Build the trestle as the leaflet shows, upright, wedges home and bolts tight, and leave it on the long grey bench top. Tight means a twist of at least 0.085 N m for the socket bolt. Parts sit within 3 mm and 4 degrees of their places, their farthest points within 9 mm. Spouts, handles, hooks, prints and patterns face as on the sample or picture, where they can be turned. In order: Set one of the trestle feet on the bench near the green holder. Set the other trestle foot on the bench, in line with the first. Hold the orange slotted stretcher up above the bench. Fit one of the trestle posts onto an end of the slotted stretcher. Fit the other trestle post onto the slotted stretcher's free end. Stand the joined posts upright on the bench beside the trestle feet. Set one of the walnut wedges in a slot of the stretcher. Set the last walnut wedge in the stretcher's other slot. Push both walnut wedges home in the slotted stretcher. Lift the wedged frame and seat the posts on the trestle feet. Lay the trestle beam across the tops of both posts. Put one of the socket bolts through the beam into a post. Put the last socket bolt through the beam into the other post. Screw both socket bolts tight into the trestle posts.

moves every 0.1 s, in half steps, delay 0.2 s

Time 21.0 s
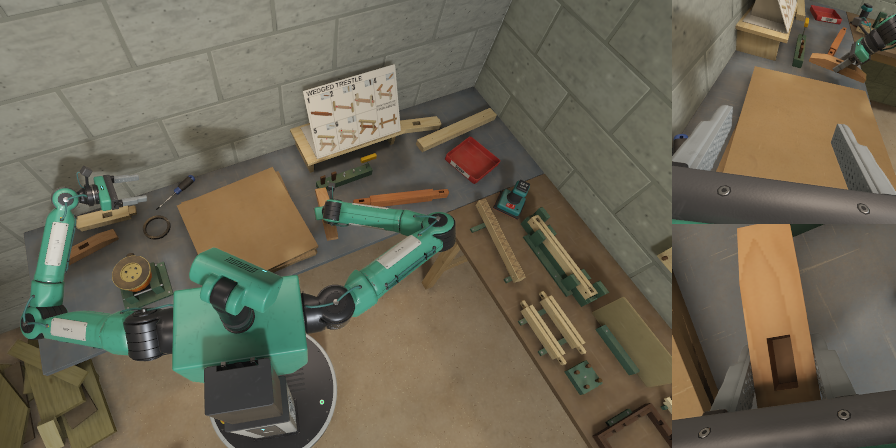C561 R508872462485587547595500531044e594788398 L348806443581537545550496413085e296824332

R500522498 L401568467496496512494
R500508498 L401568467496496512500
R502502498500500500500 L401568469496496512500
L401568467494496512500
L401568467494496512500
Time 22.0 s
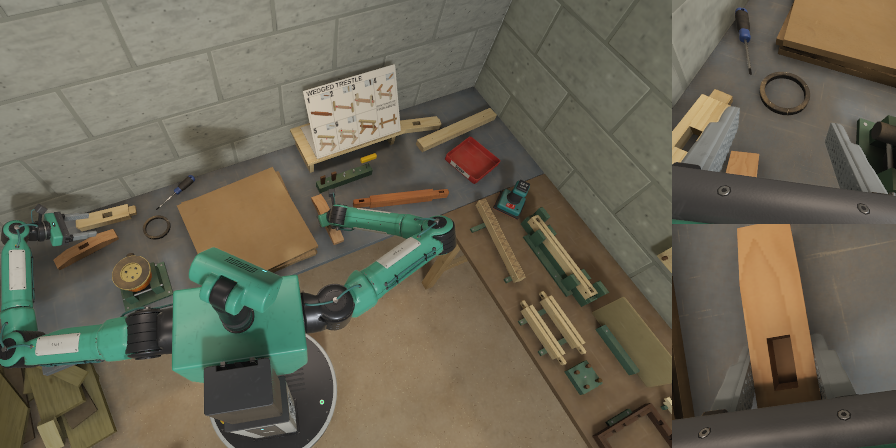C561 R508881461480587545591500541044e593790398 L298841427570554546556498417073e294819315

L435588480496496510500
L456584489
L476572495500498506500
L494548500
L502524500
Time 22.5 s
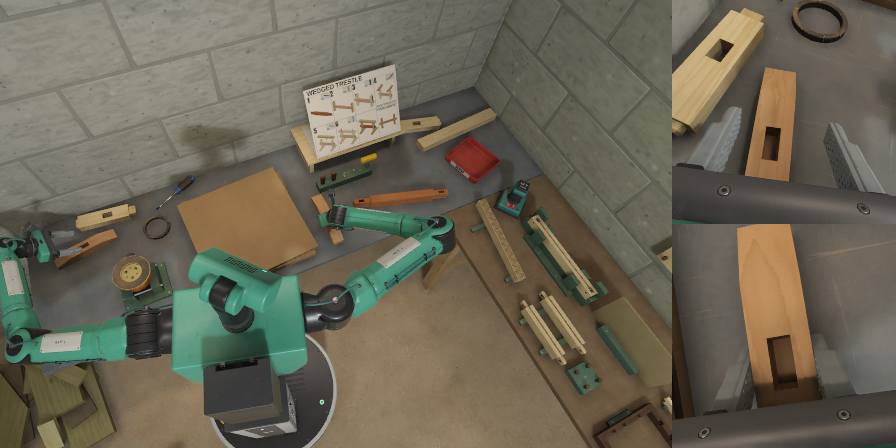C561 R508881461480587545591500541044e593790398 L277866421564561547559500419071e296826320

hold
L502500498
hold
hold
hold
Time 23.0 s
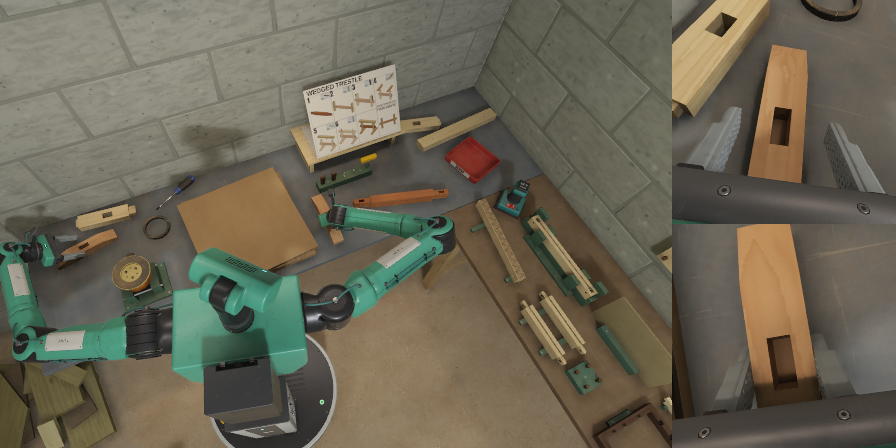C561 R508881461480587545591500541044e593790398 L277871421563562547559501419071e297827320

hold
L502494498
L504494496
hold
L502496498
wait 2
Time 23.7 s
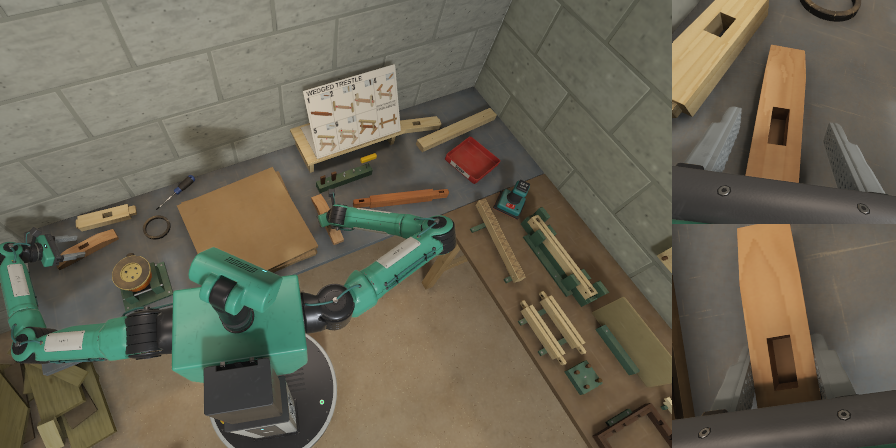C561 R508881461480587545591500541044e593790398 L277870421563562547559501419071e297827320

R500502498502498500500 L504510500500500500497
R500506498 L506522502500500500489
R500510498 L508538506
R500512500 L508544506498500500500
R500510498 L508538504
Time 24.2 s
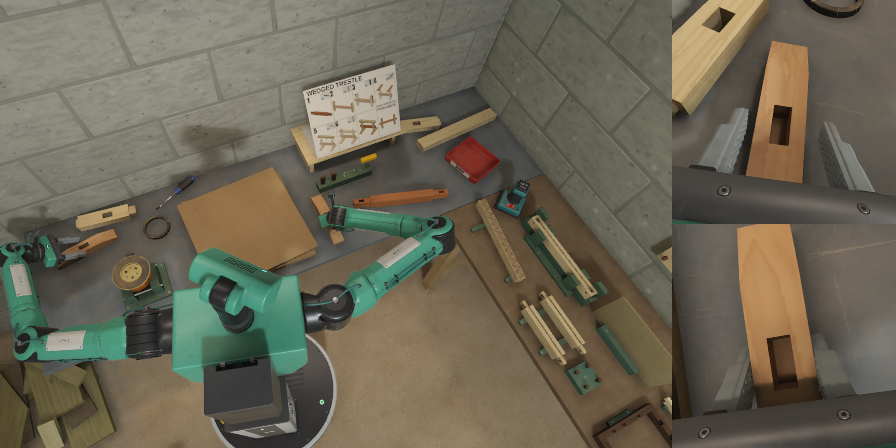C561 R508882461479587545591500542044e593791399 L278874422563562547559501419060e297828320

R500506498 L504520502500500500500
hold
hold
hold
R500502500500500500518 L500498498500500500460
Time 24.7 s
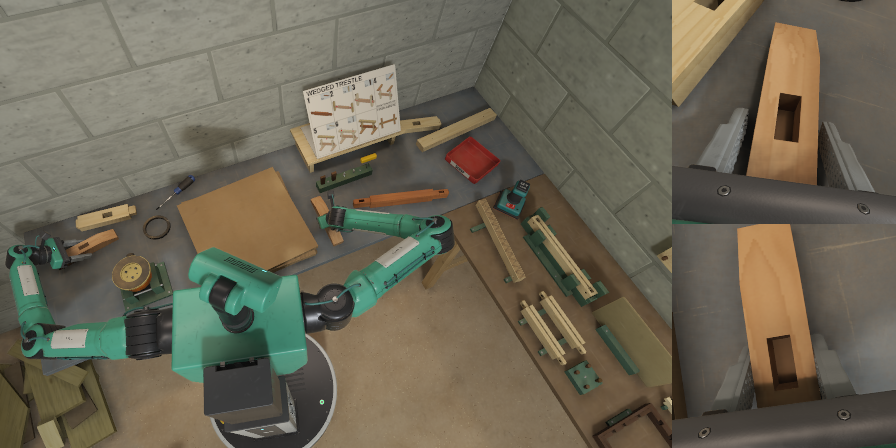C561 R508884461480587545591500542044e593792399 L279881423563562547559500419060e299832324

L500498498500500500460
R502500500 L502498498500500500460
L502498498500500500490
L502498498500500500490
L502498498500500500490
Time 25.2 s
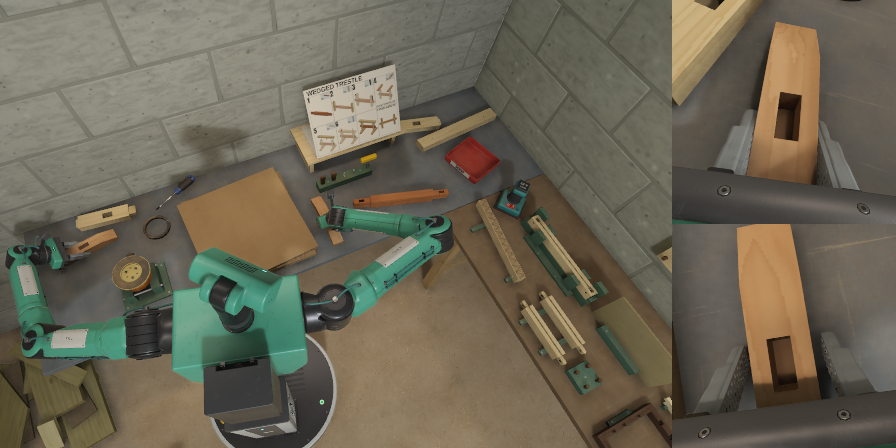C561 R508884461480587545591499542062e592792400 L278881423563562547559500419044e299832324

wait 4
R500492498 L502490498
R500482498 L502480500
R502462498502502500500e506484494 L506452500
R508444500502506502500e510478488 L510426502
R522430507504520502500e515478478 L518398505e485466482
R540430515508536502500e515488476 L528382509
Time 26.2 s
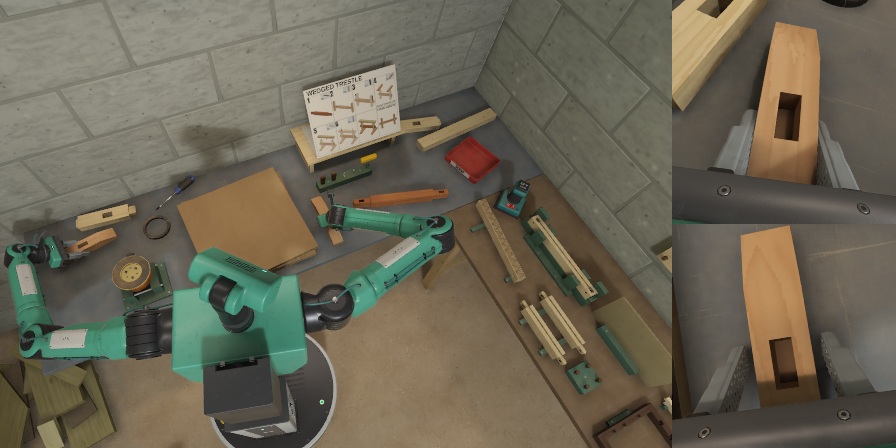C561 R508879461480587546591499541062e594789398 L279875423563562546559500419044e297828321

R561446524512554502500e515496478 L538378513
R581464533514566502500e510502484 L539376517
R595480537516570500500e506504492 L541376519
R601488537516572498500e496506504 L543380517
R601486537516572494500 L545378517
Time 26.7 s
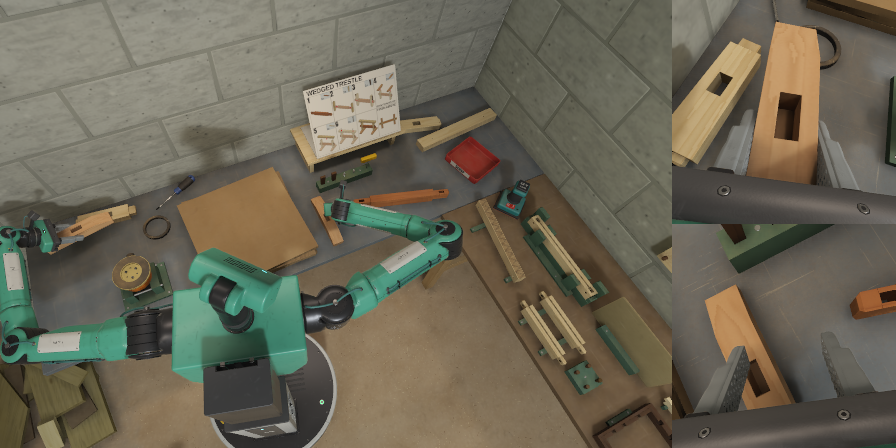C561 R522865468501582558600500499062e598788392 L287845427563562546559500419044e293817318

R601484535516572492500 L547380519
R601480531514572492500 L549380522502494500500
R601478527512574490500e477498533 L551382524502486500500e500488512
R599476525510574488500e471494541 L555388526500478500500e497482520
R595476525510572486500e465498545 L561400532500470498500
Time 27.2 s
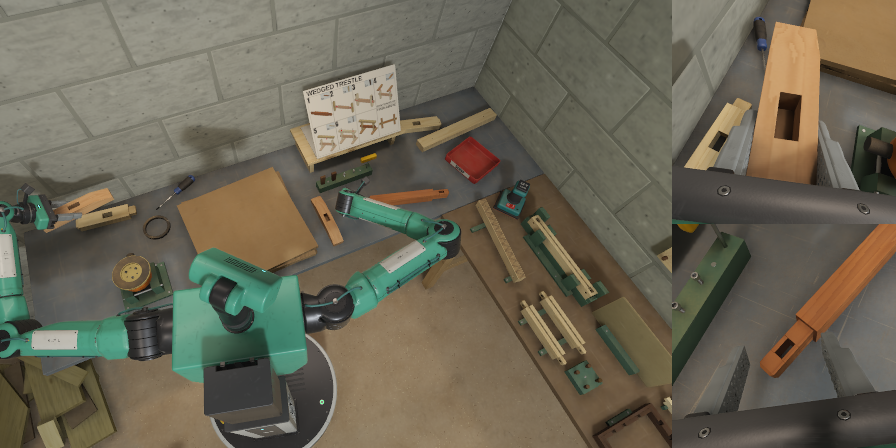C561 R546861477539573556582499443062e596789395 L298817432562562548560500420044e291811321

R591490521508570486500e463506547 L573432538502466498500
R584508517504566486500e458512551 L581470539502464498500
R564530510502550488500 L575524536500462500500
R544546505502534492500 L563568532500462500500
R524538501502518496500 L551600524502464498500
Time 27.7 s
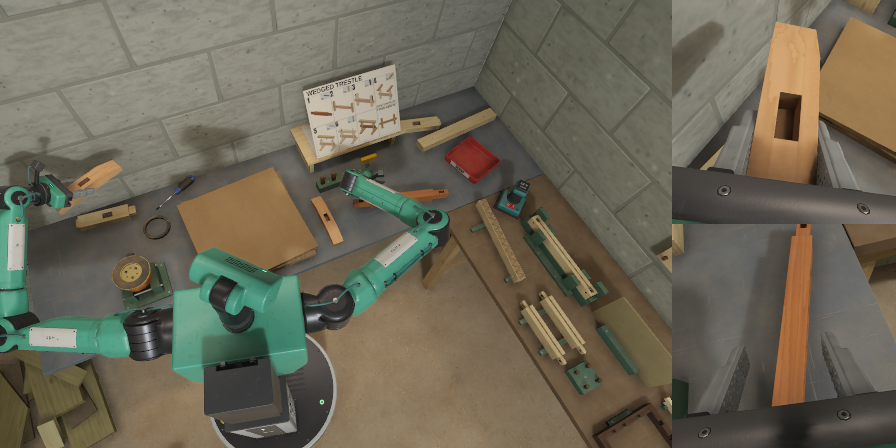C561 R573859483576562520526499404062e586790407 L317797443545562564582500442044e291806324

R510522500 L539616517502464498500
L530622513500464500500
R500502498 L526624513500464500500
L524624513500464500500
L526622511500466500500
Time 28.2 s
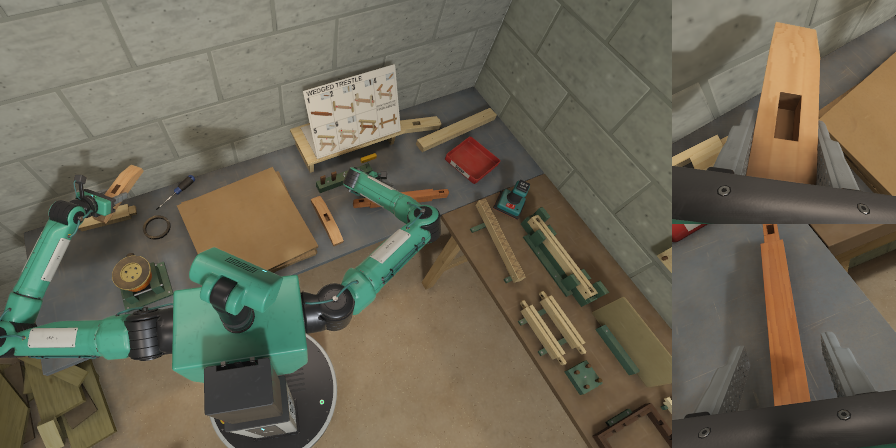C561 R577866484580559512515500401062e584793409 L328825449521561576596500473044e291811320

L528610511500470500500
L528594511500476500500
L522564507500484500500
L514536502
R500498498 L506512500
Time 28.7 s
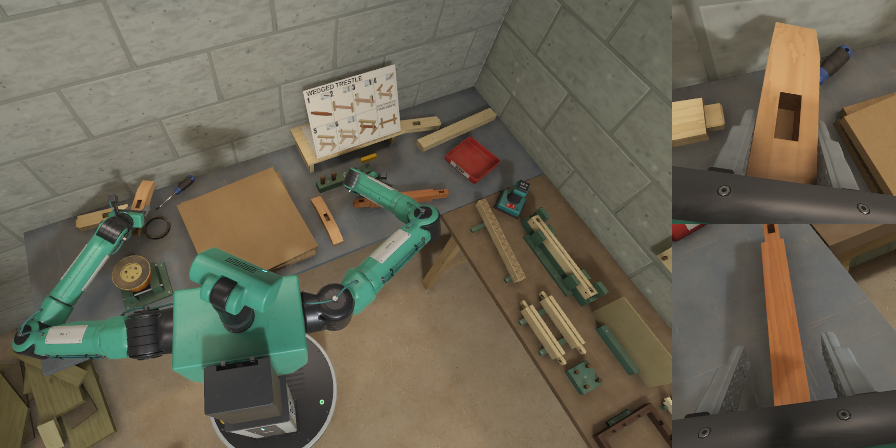C561 R577867484579559512516499401062e584793409 L335854453501561579600500499044e299832325

hold
hold
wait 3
L498498496
hold
L500498498
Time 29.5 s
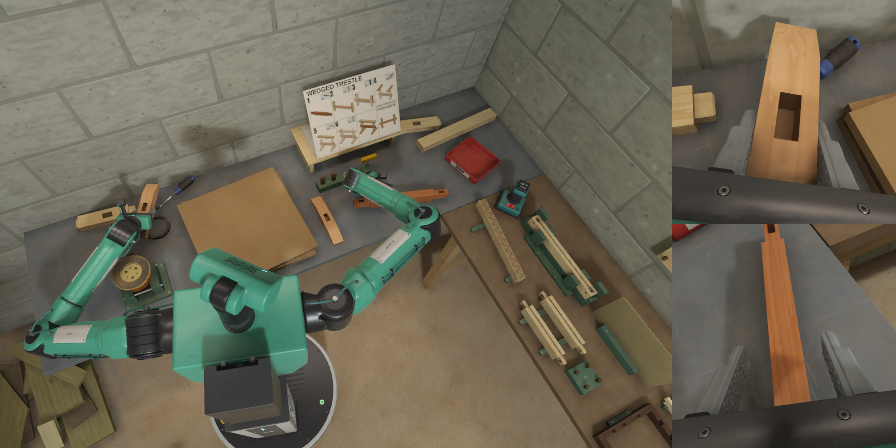C561 R577867484579560512516499401062e584793409 L336857454500562579600500500044e300833325

hold
hold
R502510500500500500494
R504524500500500500487
R508540500
R510546500
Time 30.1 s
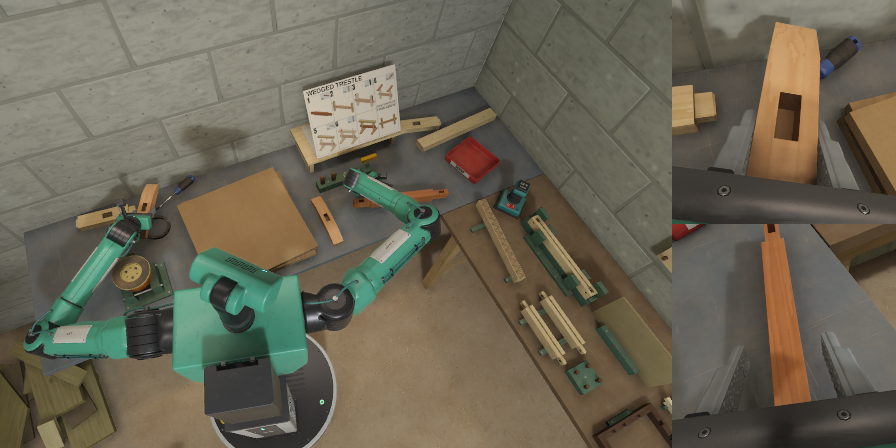C561 R577868484579560512516499401049e583795410 L336857454500562579600500500044e299833325

R508536500
R504522500498500502500
hold
R500500498500500500500
hold
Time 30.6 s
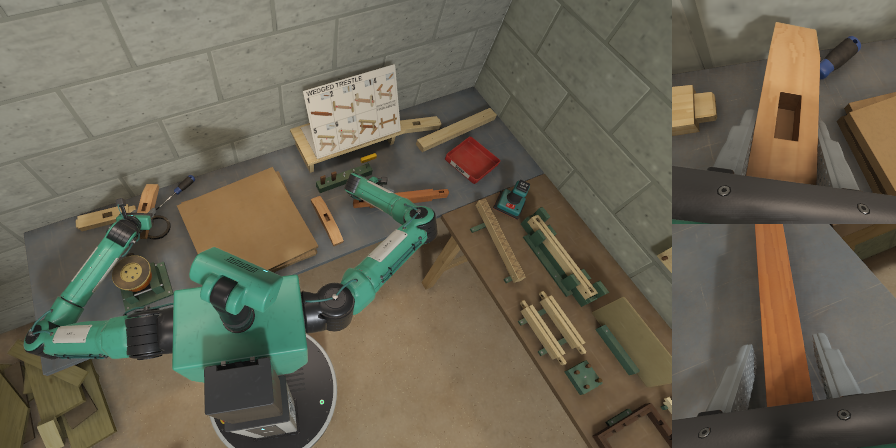C561 R579877485579560511515498401049e582798411 L336857454500562579600500500044e299833325

R500498496500500500460
R500498498500500500460
R500498498500500500460
R500498498500500500490
R500498498500500500490
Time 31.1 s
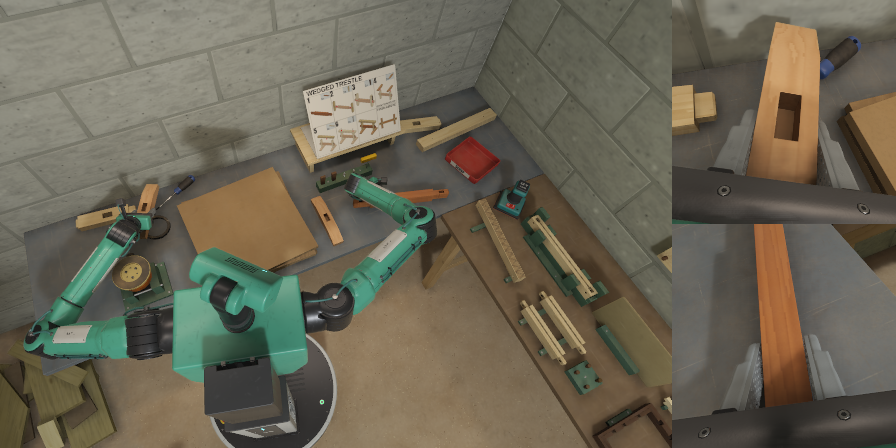C561 R579877484579560512516499401032e582798411 L336857454500562579600500500044e299833325

R500498498500500500490
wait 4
R500494498 L504490498502498500500
R500484498 L510478500
R498460498500496500500 L520450503500494500500
R490438500502490500500 L528424505500490500500
R474418503502480500500e516460486 L532402505500484500500
R458408505500470498500 L532390507500482500500
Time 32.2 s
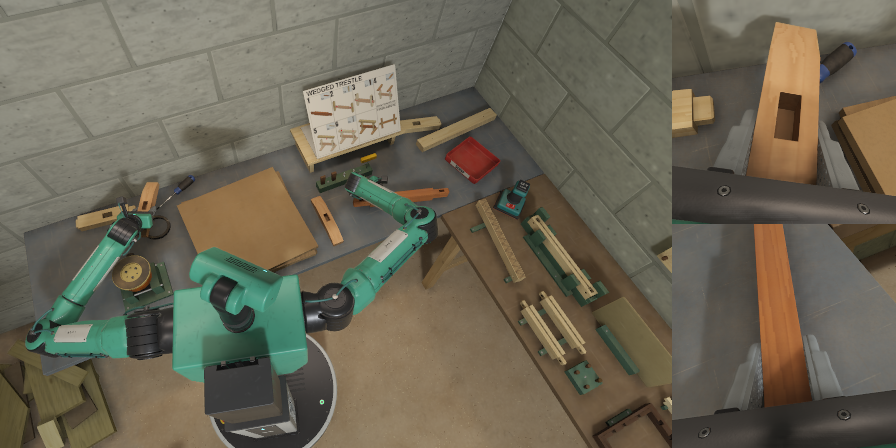C561 R578872485579560513518498402032e584795409 L339850454497561579600500503044e301835330

R438404506500464498500 L532384507500482500500
R424408506500460498500 L532384507502482500500
R418410507500458500500 L534384507502480500500
R420412506500460500500e502468496 L538388507500480500500
R428416506502466500500e498466498 L548394509500482500500e536450617
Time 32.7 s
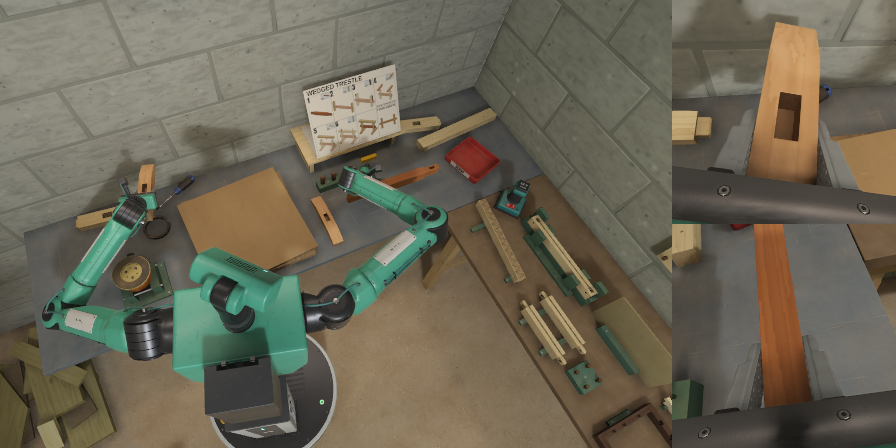C561 R563849487571560537547499412032e588785405 L347822457484561577598500520044e307834354

R440426504502470500500 L558406512500482500500e527424609
R460450501500480498500 L570440512500480500500e523416595
R478468499500490498500 L578474514502480500500e528420579
R490488498 L578524514502482500500e528444559
R496494498 L570562512500482500500e525464543
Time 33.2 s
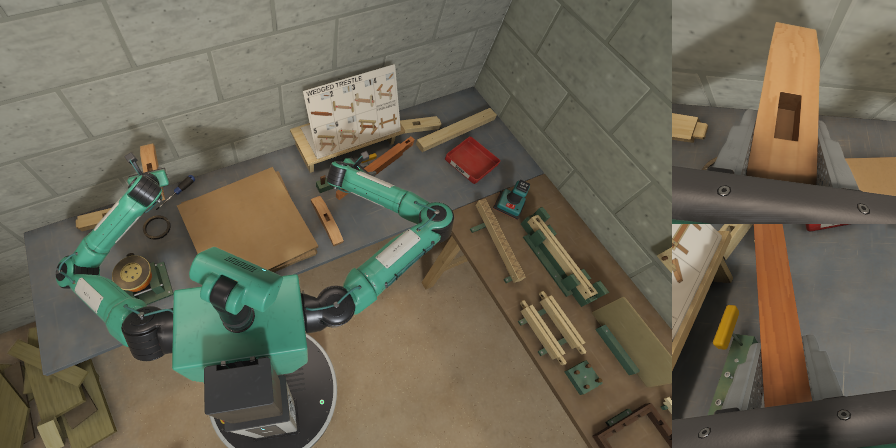C561 R548833488559561553568499426032e589779404 L360801460472562574593500536044e313820377

R498496498502500500500 L558590508500482500500e521468533
L552598506500482500500e521464533
L546592505500486498500e527460535
L544576505500488498500e527464535
L530550503e525476527
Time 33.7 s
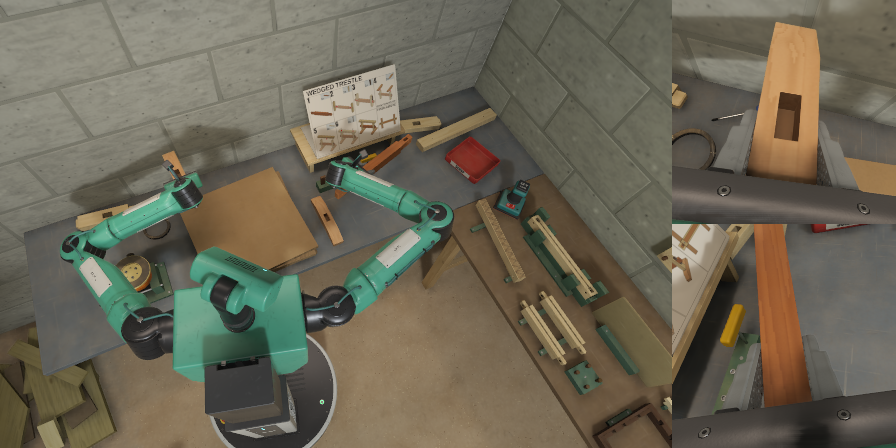C561 R547831488558561554569499427032e589779404 L379820464458561567585500553044e321806391

L518524501500496500500e519488519
L506508498e508494508
L502500496
hold
hold
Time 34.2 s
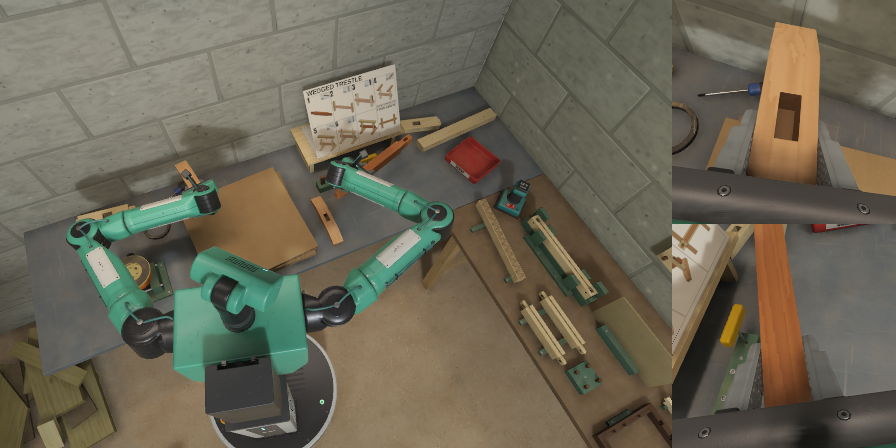C561 R547831488558561554569499427032e589779404 L385830465454561565582500557044e324802395

hold
hold
hold
R496494496
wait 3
B500498498
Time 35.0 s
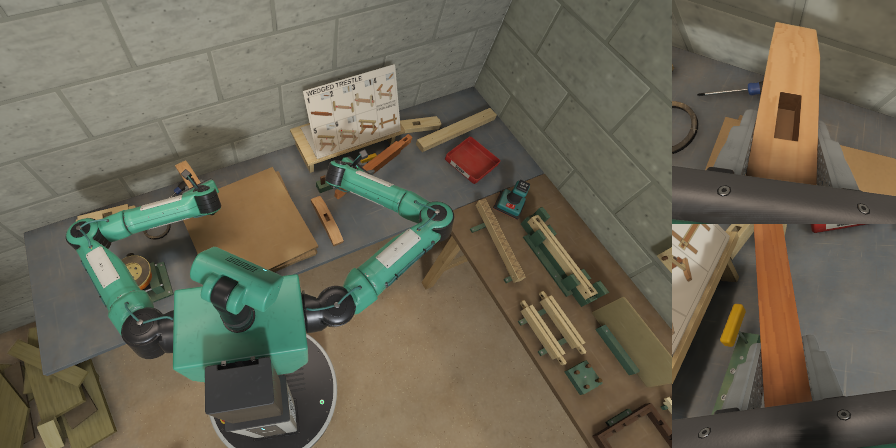C561 R547831488558561554569499427032e589779404 L385830465455561565582500557044e324802395

B501491493
L500496498500500500500 B503481486
B504470479
B505460471
B505452465
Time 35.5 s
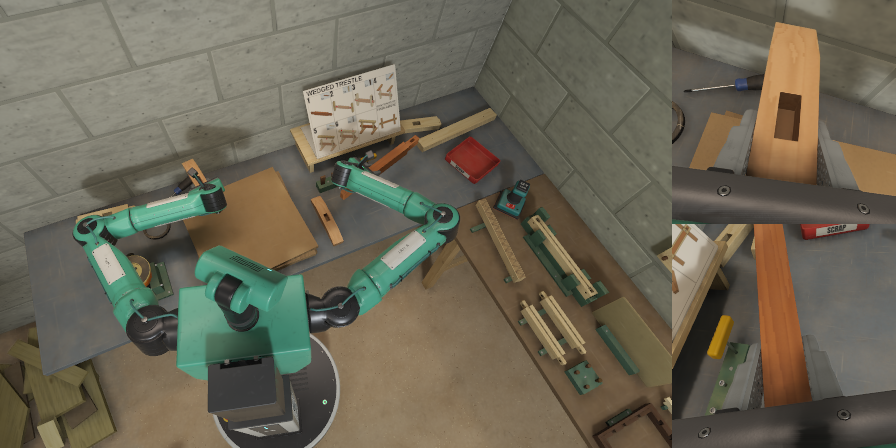C561 R559831486561560552566499425032e599779401 L397830470458561567584499554044e334802402

B506445460
B506439456
B506435452
R502498498 B506432449
B506430448
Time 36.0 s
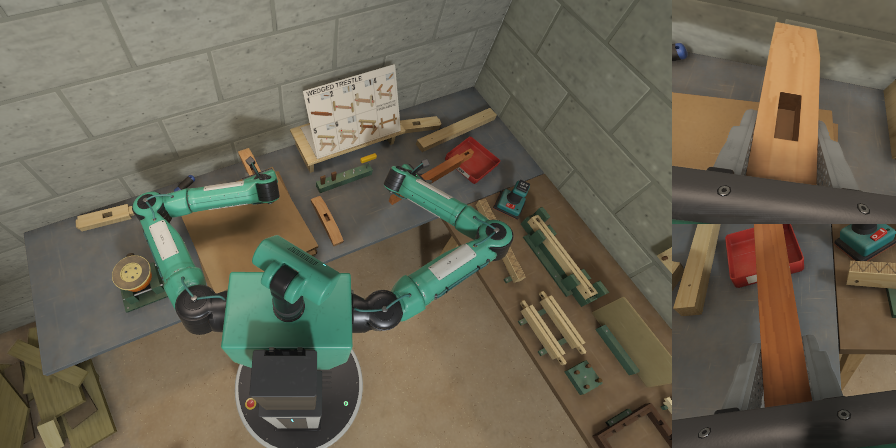C561 R614831475567561542554499416032e640779384 L451830483468561572591500541044e378802425

B507431449
B507433451
B506437454
B505442457
B505449462
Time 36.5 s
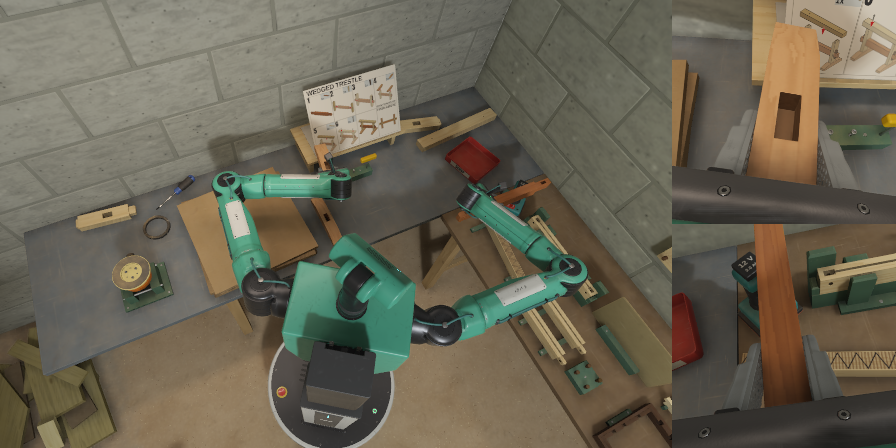C561 R677832451574561529537499407032e685779356 L518830488481561577597500524044e435802444

B505457468
B504466475
B503475482
B502485489
hold
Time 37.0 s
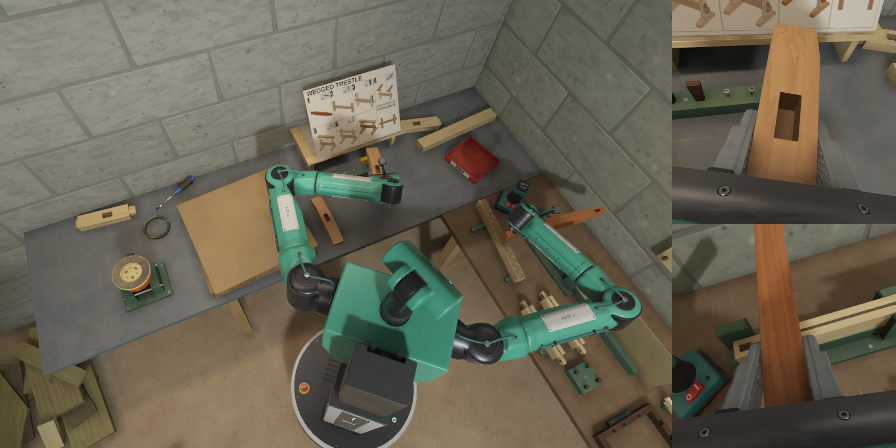C561 R712832430577561521527499404032e709779336 L557829485490561579599500513044e470802451

hold
hold
hold
hold
hold
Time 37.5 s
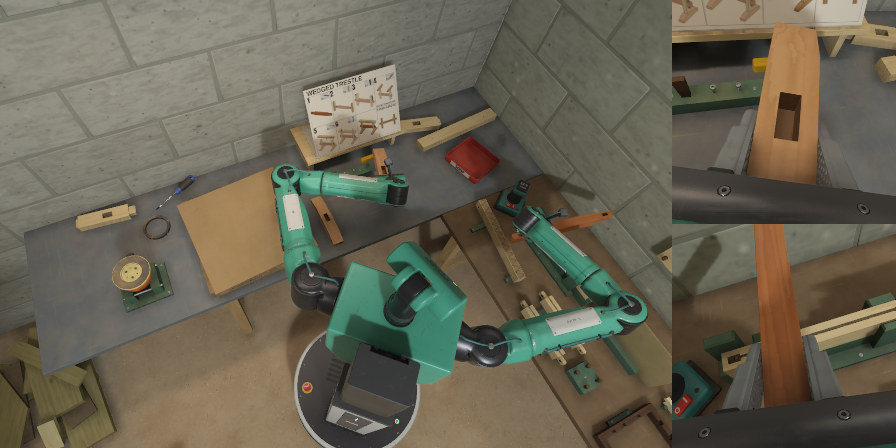C561 R713831429577560520526499404032e710779335 L559830485491561579599500512044e473802451

hold
L496498498
hold
hold
L502508500500498500500e508496502
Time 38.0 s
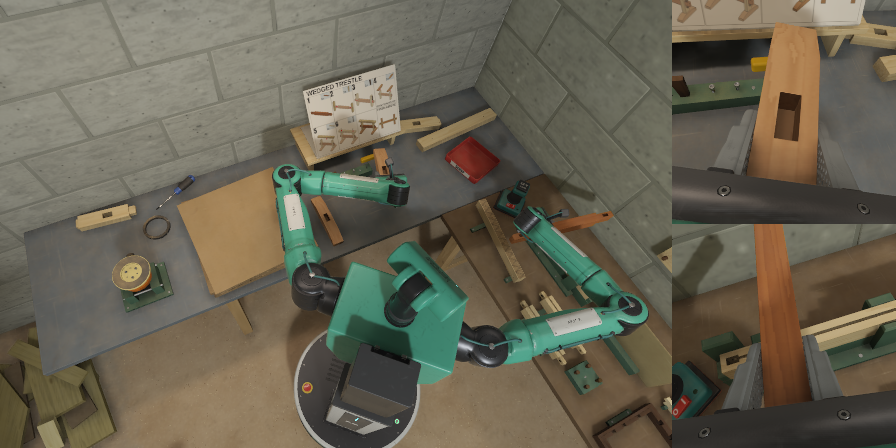C561 R713831429577561520526499404032e710779335 L560830485491561579599500512044e473802451

L508524502500496500500e516492504
L520552509500490500500e538486509
L531580517500482500500e566484512
L543600521500476500500e594478513
L549608522500474500500e612474509
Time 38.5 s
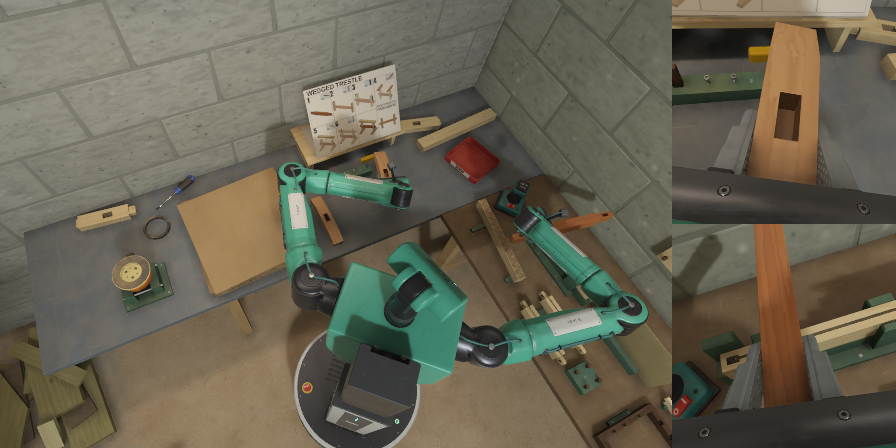C561 R713831429577561520526499404032e710779335 L563838486486561578598500518044e477800452

L545610521500476498500e616490502
L537608519500476498500e600528493
L524600511500482498500e572554488
L512588504500488498500e546558487
L502556500
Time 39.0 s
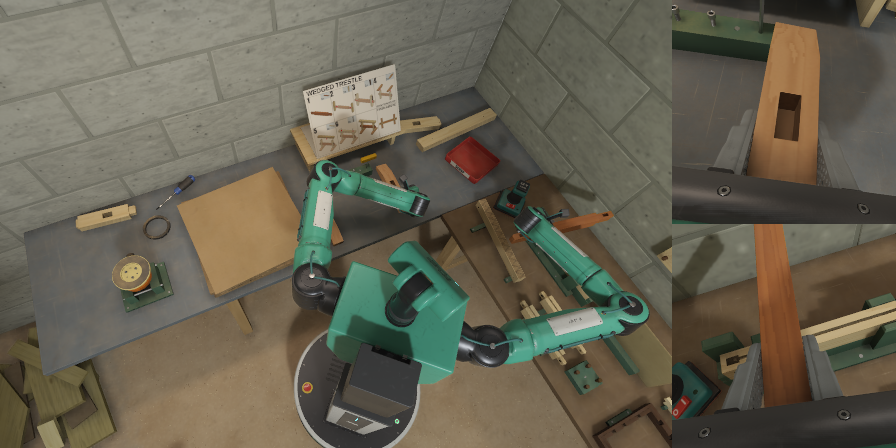C561 R714832429577561520526499404032e710779335 L575869493468561573591500541044e506802453

L498530498
L498510498500500500500
hold
hold
L498496498
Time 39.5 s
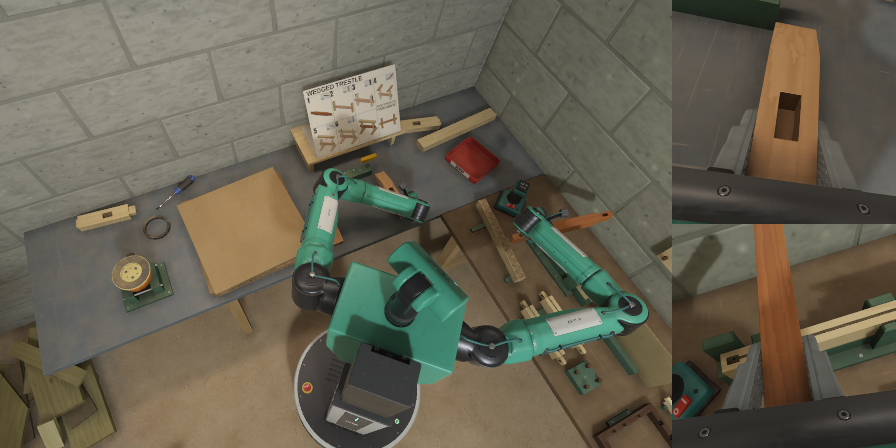C561 R713831429577561520526499404032e710779335 L575878493466561572590499543044e509807452

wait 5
L496500500
L496504500
L494510500
L496514500
L496512500
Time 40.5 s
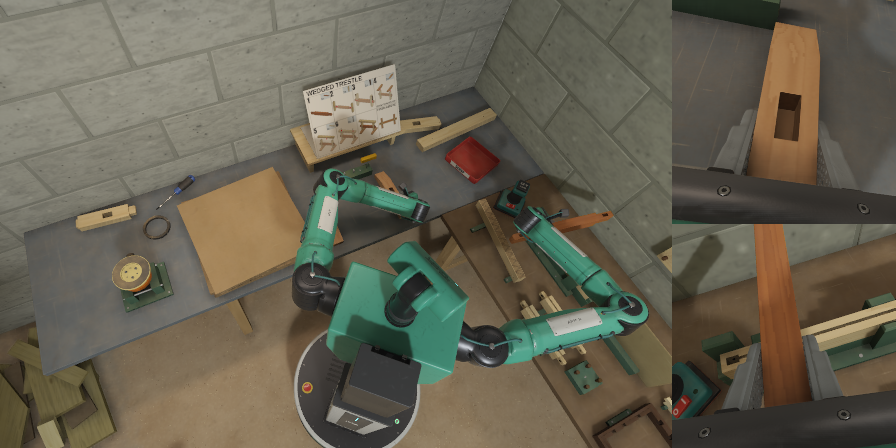C561 R713831429577561520526499404032e710779335 L575879494466561572590500543044e509807452

L498506498500500500518
hold
L498500498
hold
hold
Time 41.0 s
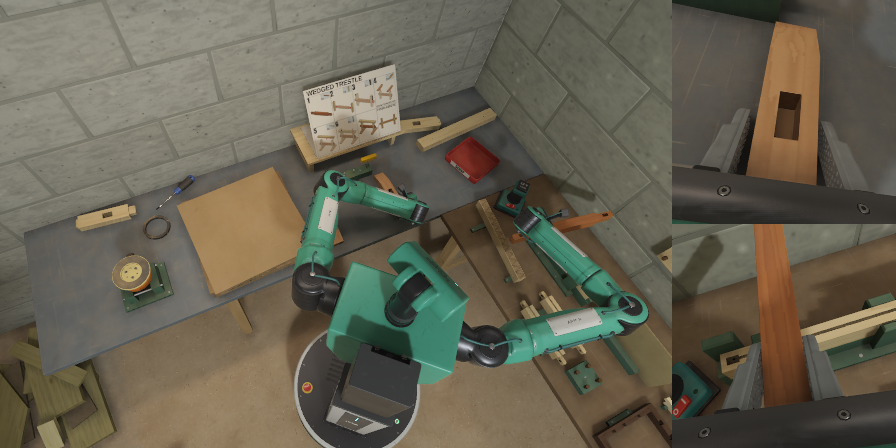C561 R713831429577561520526499404032e710779335 L575881494466561572590500543062e509809451

hold
L498492498
L498484498
L496466500
L494448500500504500500
L486430506500516500500
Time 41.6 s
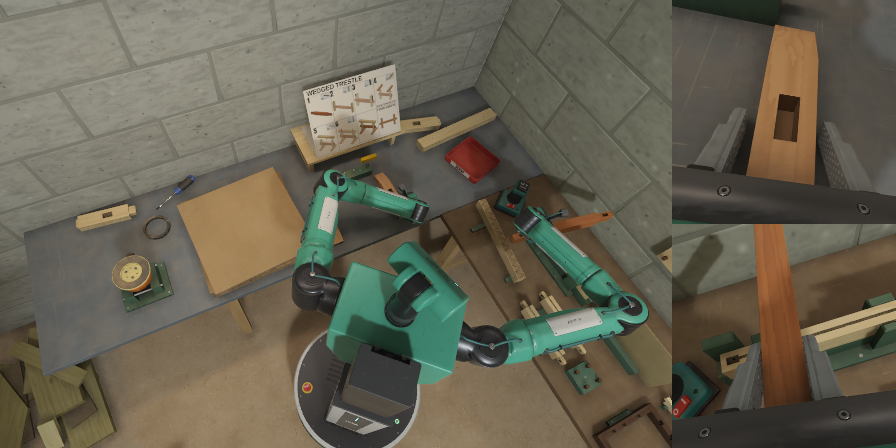C561 R713831429577561520526499404032e710779335 L575879494466561572590500543062e509808451

L472420513500532500500
L451418523500546500500
L437422528500556500500e362422502
L435428526500558498500
L443436520500550498500
